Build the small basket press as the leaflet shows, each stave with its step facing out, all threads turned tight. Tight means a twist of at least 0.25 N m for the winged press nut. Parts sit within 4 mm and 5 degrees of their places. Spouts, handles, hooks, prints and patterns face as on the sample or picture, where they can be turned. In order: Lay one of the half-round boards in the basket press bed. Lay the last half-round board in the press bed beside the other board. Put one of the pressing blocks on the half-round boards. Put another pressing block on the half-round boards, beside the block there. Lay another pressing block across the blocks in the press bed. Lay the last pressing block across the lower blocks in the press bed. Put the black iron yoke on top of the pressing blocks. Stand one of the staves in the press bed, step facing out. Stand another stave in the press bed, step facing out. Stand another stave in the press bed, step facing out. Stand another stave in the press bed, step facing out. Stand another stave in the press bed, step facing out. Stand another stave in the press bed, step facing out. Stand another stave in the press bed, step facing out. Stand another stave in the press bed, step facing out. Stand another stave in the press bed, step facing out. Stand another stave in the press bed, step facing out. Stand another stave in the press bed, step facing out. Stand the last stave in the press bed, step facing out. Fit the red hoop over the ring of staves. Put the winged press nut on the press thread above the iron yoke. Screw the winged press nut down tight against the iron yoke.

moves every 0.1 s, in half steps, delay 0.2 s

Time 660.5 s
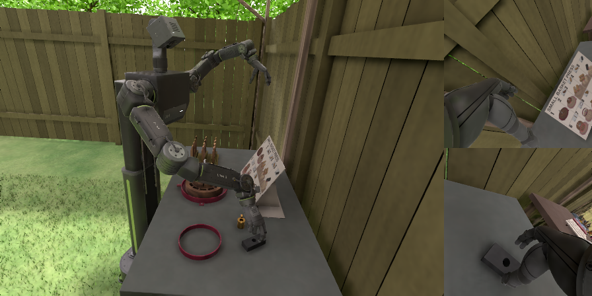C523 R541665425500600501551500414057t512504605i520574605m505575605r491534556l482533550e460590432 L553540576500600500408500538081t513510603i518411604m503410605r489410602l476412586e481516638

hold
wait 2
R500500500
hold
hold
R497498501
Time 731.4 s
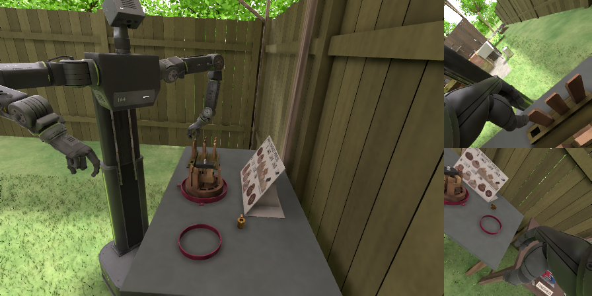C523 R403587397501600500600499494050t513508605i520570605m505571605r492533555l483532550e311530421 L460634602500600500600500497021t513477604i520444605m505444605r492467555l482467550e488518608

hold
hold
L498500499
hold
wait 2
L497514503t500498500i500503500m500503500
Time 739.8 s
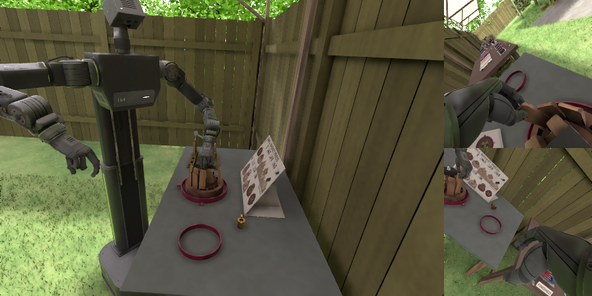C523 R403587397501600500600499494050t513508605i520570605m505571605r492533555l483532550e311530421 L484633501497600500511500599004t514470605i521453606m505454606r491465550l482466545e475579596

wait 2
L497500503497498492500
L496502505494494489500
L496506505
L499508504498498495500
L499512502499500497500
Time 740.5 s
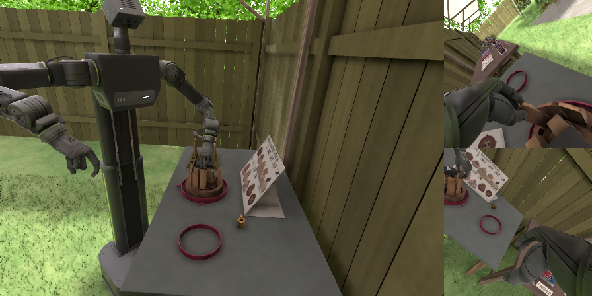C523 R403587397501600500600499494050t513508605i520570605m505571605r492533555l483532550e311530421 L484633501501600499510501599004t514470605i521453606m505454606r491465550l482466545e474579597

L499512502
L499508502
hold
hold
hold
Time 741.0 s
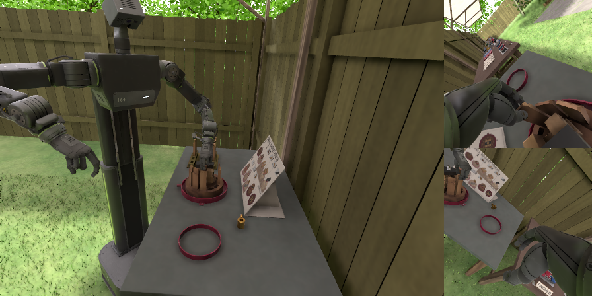C523 R403588397501600500600499494050t513508605i520570605m505571605r492533555l483532550e311530421 L484635502503600498509502600004t514470605i521453606m505454606r491465550l482466545e473580598

L499508502
L499518502
L499526502
L499526502
L499520502
L499514502t499492497
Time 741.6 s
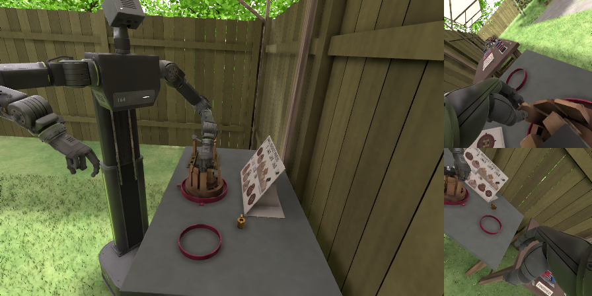C523 R403587397501600500600499494050t513508605i520570605m505571605r492533555l483532550e311530421 L484638502503600497509502600004t514470605i521453606m505454606r491465550l482466545e472580597

L499508502
hold
hold
L499500502
hold
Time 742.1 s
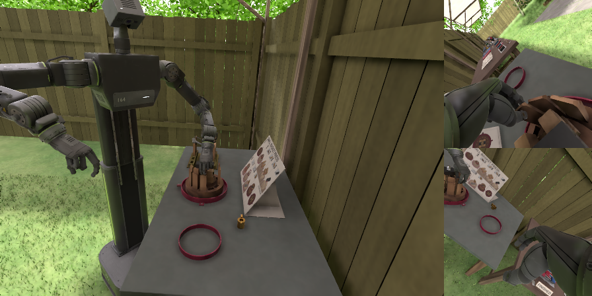C523 R403587397501600500600499494050t513508605i520570605m505571605r492533555l483532550e311530421 L483641501503600497509502600005t513471605i520453606m505454606r491465550l482466545e472582596

Lt500494499i499502500m500503499
Lt500498500i500501500m500501500
L500498500t500501500i500499500m500499500
Lt500501500m500499500
L499498497t500502500i500498500m500498500
L498488499t500502500i500497500m500497500
L499476502i500498500m500498500
L499462502t500506499i500492499m500492499r500500502l500500501
L500452506t500504499r500501504l500501503
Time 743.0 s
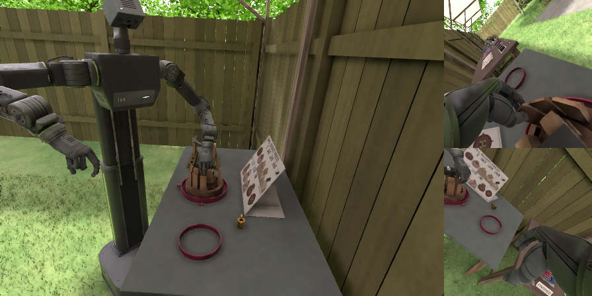C523 R403588397501600500600499494050t513508605i520570605m505571605r492533555l483532550e311530421 L483640501503600498509502600010t513473605i521451606m505451606r491465550l482466545e472582596

L498442527500510500500t500503500
L497438555500522500500i499498500r500501504l501501503
L495450588501538503500r500500502
L491468615501550503500r500500502
L491484630501556503500l500500501
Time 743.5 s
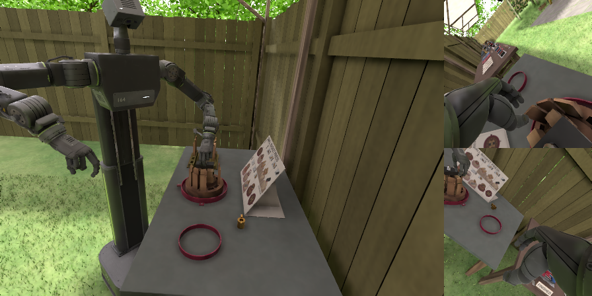C523 R403588397501600500600499494050t513508605i520570605m505571605r492533555l483532550e311530421 L483629507503600497517502598021t513478605i520443605m505444605r492466554l482467548e476574601

L491494634501558503500l500500501
L491500634501558503500
L492506633502558501500
L494510633502556501500
L496512634503556499500
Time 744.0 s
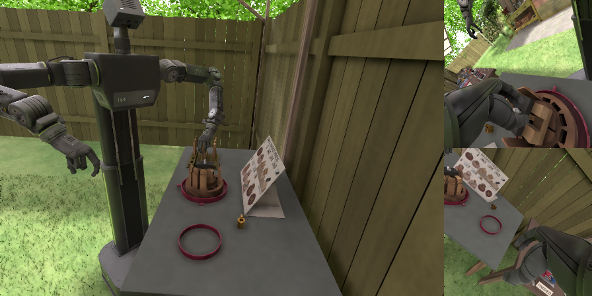C523 R403587397501600500600499494050t513508605i520570605m505571605r492533555l483532550e311530421 L481626535500600497557502582021t513478605i520444605m505444605r492466555l482468550e486539610

L494514638503556499500
L492516639502558501500
L492518639502558501500
L493518637502558501500
L493518637503558499500
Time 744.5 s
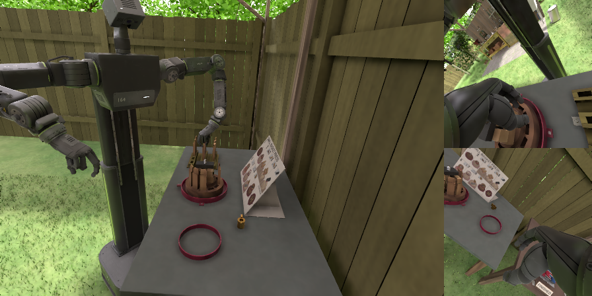C523 R403587397501600500600499494050t513508605i520570605m505571605r492533555l483532550e311530421 L479629564500600498586501551021t513478605i520444605m505444605r492466556l482468550e490521606

L491518634504558500500
L490516623504554500500
L492514607503546499500
L494510579503534499500e504500495
L496506554503522499500
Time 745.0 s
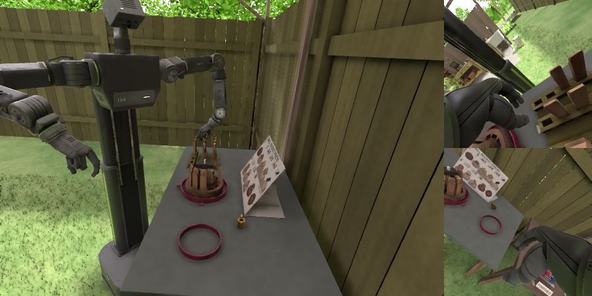C523 R403587397501600500600499494050t513508605i520570605m505571605r492533555l483532550e311530421 L478633592500600499599501511021t513478605i520444605m505444605r492466556l482468550e489519607

L496504531502512501500
hold
hold
hold
hold
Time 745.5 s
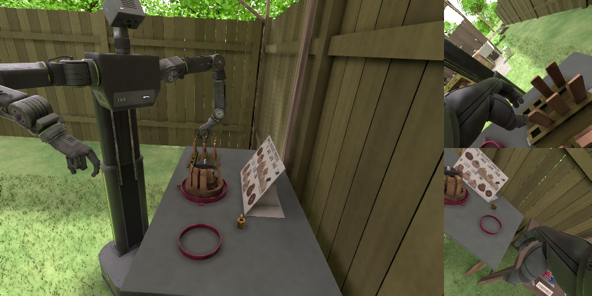C523 R403587397500600500600500494050t513508605i520570605m505571605r492533555l483532550e311530421 L477635601499600500600501498021t513477605i520444605m505444605r492466556l482468550e490519606

hold
hold
L498500499
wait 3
L499512502501502498500t500497500i500502500m500503500
L499528502t500496499i500501500m500501500
L499540502t500493498i500502499m500503499r500500498l500499498
L499542502t500496500i500504500m500504500r500501500l500500501
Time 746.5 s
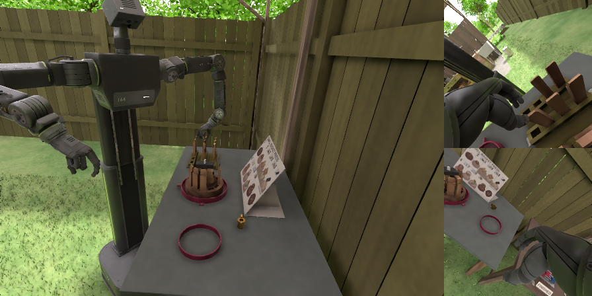C523 R403587397501600500600499494050t513508605i520570605m505571605r492533555l483532550e311530421 L477635601500600500600500497020t513477605i520444605m505444605r492466556l482468550e490520606

L499538502t500497500m500505500r500500501l500500501
L499530502r500500501
L497518501t500497500i500504500m500505500
Lt500497500i500505500m500505500
Lt500497500m500505500
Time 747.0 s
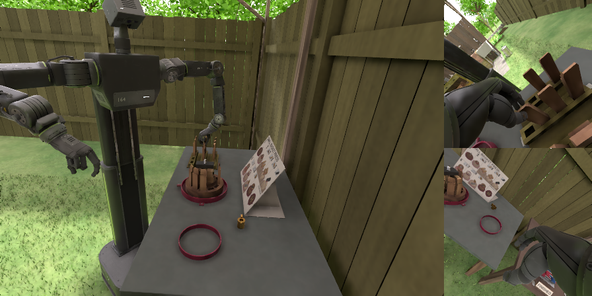C523 R403587397501600500600499494050t513508605i520570605m505571605r492533555l483532550e311530421 L477644601500600500600500497010t513471604i520448605m505450605r492466556l482467550e488529610

Lt500501500i500505500m500499500
Lt500497499i500501499m500501499
Lt500493498i500502499m499503498r500500498l501500498
Lt500492498
L497498501r500500497
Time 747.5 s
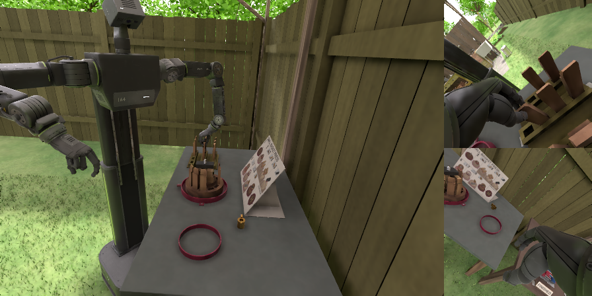C523 R403587397501600500600499494050t513508605i520570605m505571605r492533555l483532550e311530421 L477645601500600500600500497006t513471605i520453606m506452605r492466556l482467550e487530610

L497484501t501494498i499502499l500500498
L498468499r500500498l500500498
L503450493498496499500i499503499r500500498
L510440480498490499500
L525448449500472500500r500499498l500499499
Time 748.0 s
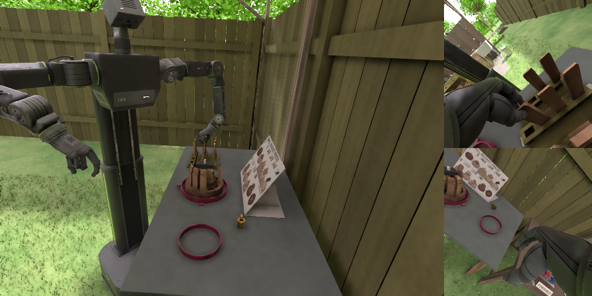C523 R403587397500600500600500494050t513508605i520570605m505571605r492533555l483532550e311530421 L477642601500600500600500497005t513470604i520452605m505453605r492466553l482467547e488527609

L541464419500454500500
L552478396500442500500
L558486387498438499500e502518501
L559488384497436501500
L560488382497434501500
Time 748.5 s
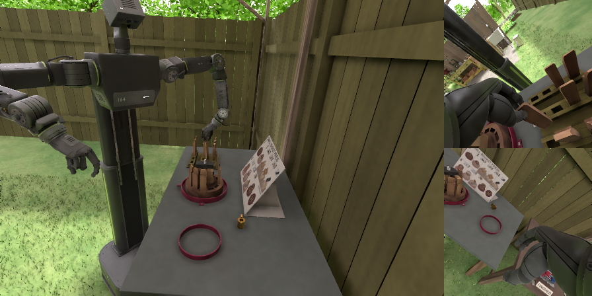C523 R403587397501600500600499494050t513508605i520570605m505571605r492533555l483532550e311530421 L484633589501600501598499521005t513470604i520452605m505453605r492466550l482466546e489520607

L561486380498434499500
L560486382498434499500
L560488382498434499500
L560490382498434499500
L561494380498434499500t500495499r500499499l500499499
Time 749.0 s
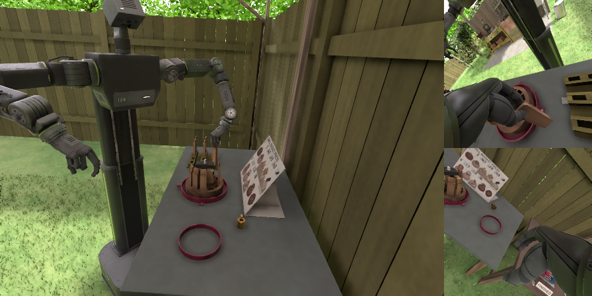C523 R403587397501600500600499494050t513508605i520570605m505571605r492533555l483532550e311530421 L498630562500600501577499564005t513470604i520452605m505453605r492466550l482466546e489527608

L559496379498434499500
L553498377499434497500
L546498374499432497500
L526498370499432497500
L506498367497432497500
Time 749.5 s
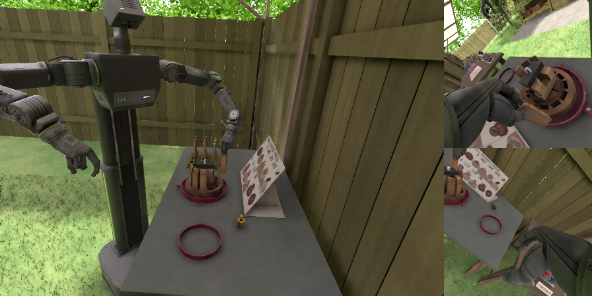C523 R403587397500600500600500494050t513508605i520570605m505571605r492533555l483532550e311530421 L511629536499600501536499593005t513470605i520452605m505453605r492465549l482465545e486547608

L479498369497434497500
L456498373496434499500
L431498386496434499500e468604444
L419496407497434497500
L422500454497448497500
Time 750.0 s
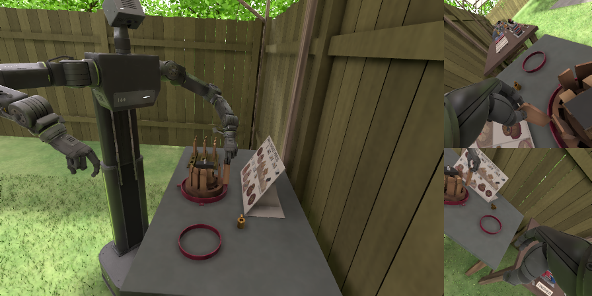C523 R403587397500600500600500494050t513508605i520570605m505571605r492533555l483532550e310530421 L511629508499600501487498599005t513470605i520452605m505453605r492465549l482465545e487564598

L433504501497464497500
L452508528498482499500
L470508531
L487504523
hold
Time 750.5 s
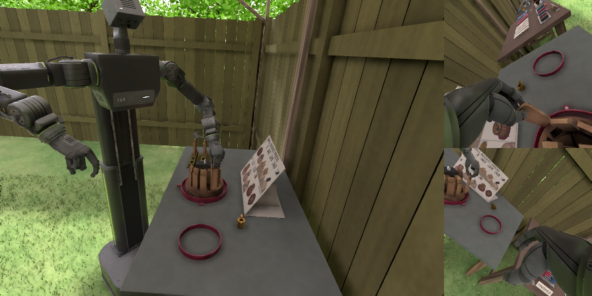C523 R403588397501600500600499494050t513508605i520570605m505571605r492533555l483532550e310530421 L496630499500600500453500588005t513470605i520452605m505453605r492465549l482465545e477579594

L499500504
hold
Lt499494498
hold
L498502506500502500500
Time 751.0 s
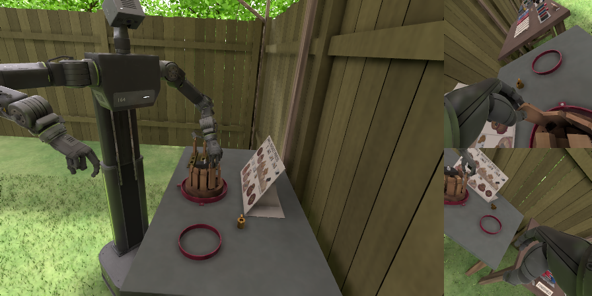C523 R403588397501600500600499494050t513508605i520570605m505571605r492533555l483532550e311530421 L494630501500600500453500588005t513470605i520452605m505453605r492465549l482465545e476578597

L498506510500504500500
L497508512500504500500
L495508513500504500500
L495508513499504502500
L496508511501504503500
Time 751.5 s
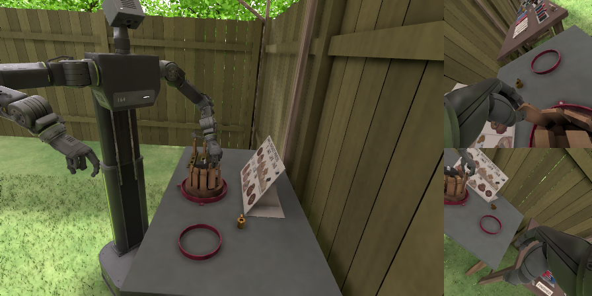C523 R403587397501600500600499494050t513508605i520570605m505571605r492533555l483532550e311530421 L494631502500600500454500589005t512470604i520452605m505453605r492465549l482465545e476577597

L497508507502504501500
L499510504
L499512502
L499512502
hold
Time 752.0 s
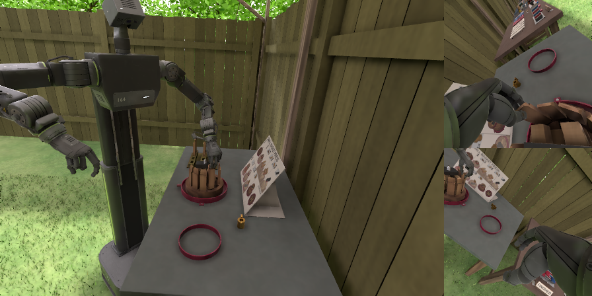C523 R403587397501600500600499494050t513508605i520570605m505571605r492533555l483532550e311530421 L493634504499600501457499590005t512470604i520452605m505453605r492465549l482465545e476576598

hold
hold
L501496503
L501492503t502494498
L499488502
L499488502
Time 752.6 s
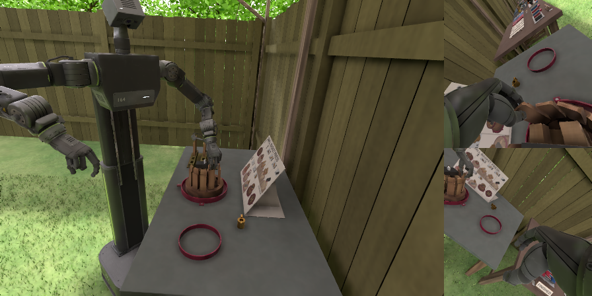C523 R403587397501600500600499494050t513508605i520570605m505571605r492533555l483532550e311530421 L493635504499600501457499590005t512470604i520452605m505453605r492465549l482465545e476577598

hold
hold
hold
L499498502
hold
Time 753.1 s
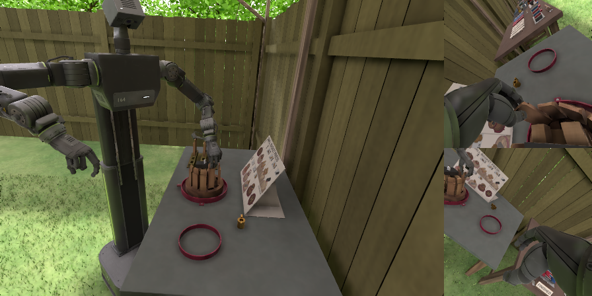C523 R403587397501600500600499494050t513508605i520570605m505571605r492533555l483532550e311530421 L493633504499600501457499590005t512470604i520452605m505453605r492465549l482465545e476576599

hold
hold
L497500503494502498500
L494502504491502494500
L494506504
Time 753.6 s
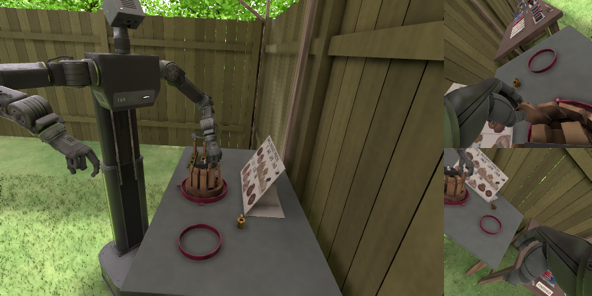C523 R403587397501600500600499494050t513508605i520570605m505571605r492533555l483532550e311530421 L493633504499600501457499590005t512470604i520452605m505453605r492465549l482465545e476576599

L497510503
L499512502
L499512502
L499508502
hold
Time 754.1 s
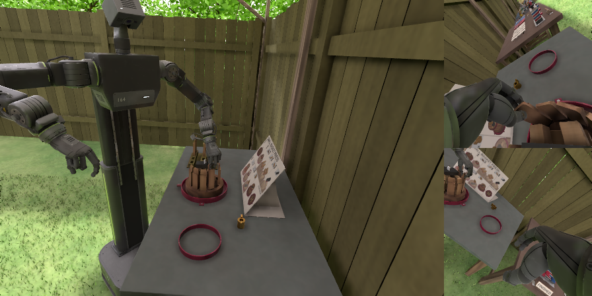C523 R403587397501600500600499494050t513508605i520570605m505571605r492533555l483532550e311530421 L493635504502600497458503591005t512470604i520452605m505453605r492465549l482465545e474576600

hold
hold
L499508502
L499518502
L499524502
L499524502
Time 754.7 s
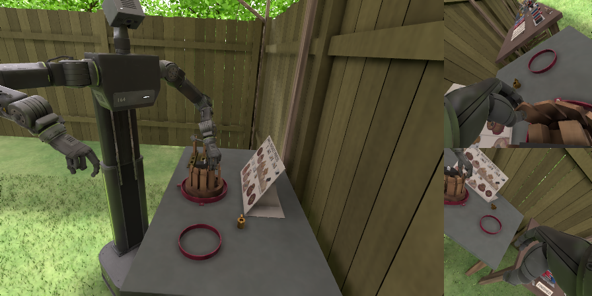C523 R403587397501600500600499494050t513508605i520570605m505571605r492533555l483532550e311530421 L493636504502600497458503591005t512470604i520452605m505453605r492465549l482465545e474577600

L501520503
L501516503
hold
hold
hold
